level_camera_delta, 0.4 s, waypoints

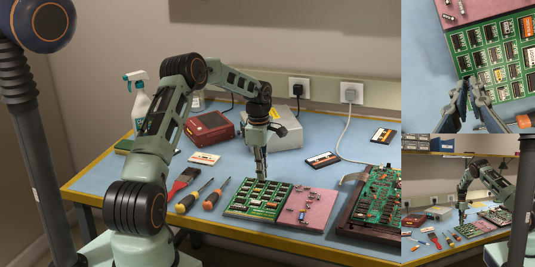R 95 945 1501, 0 100 -1, -40 -1 -91, 7. Base. Camera 1815, -5 46 89, 99 10 0

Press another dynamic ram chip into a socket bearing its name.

R500509500500500500493 B500500500
